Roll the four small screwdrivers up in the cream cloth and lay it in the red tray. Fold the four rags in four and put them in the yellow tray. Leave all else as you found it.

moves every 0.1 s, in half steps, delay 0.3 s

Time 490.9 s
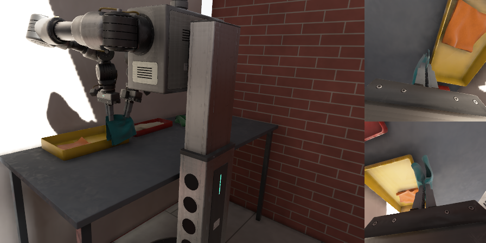C514 R433571549482596477577500436004e461490621 L419571532505600505423500564004e368481499

R493504505 L493504505
R485508508498500499500 L485508508498500499500
R475512513 L475512513
R469514518497500497500 L469514518497500497500
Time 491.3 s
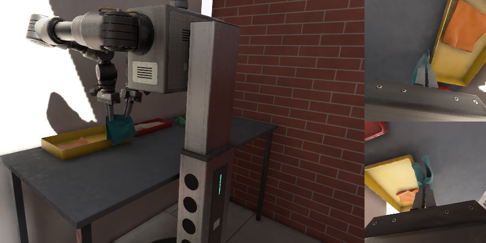C514 R433571549482596477577500436004e461490621 L419571532505600505423500564004e368481499

R466516521497502497500 L465516520498500496500
R466518521497502497500 L466518521498500496500
R469520521498500496500 L467520519497502495500
R469522521497500495500 L470522519495502496500
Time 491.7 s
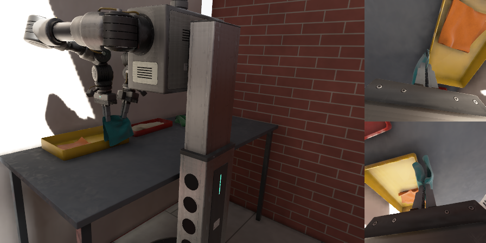C514 R427574552483596476577497436004e463492622 L413574536506600504423503564004e367482496

R470524522494500495500 L472524521495500493500
R472526523492500493500 L473524522495500493500
R475526523494500492500 L473524522495500493500
R476526522495500493495 L475526520494500495500
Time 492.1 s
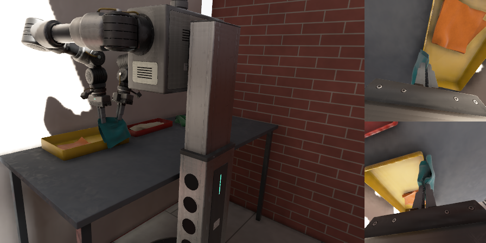C514 R421577556486596474577494436004e463494623 L407577539509600501424506564004e366484495

R475526520495500493500 L475528520492500493500
R475526520495500493500 L473526522495500493500
R475526520495500493500 L475526523495500493500
R475526520495500496500 L475526520497500495500
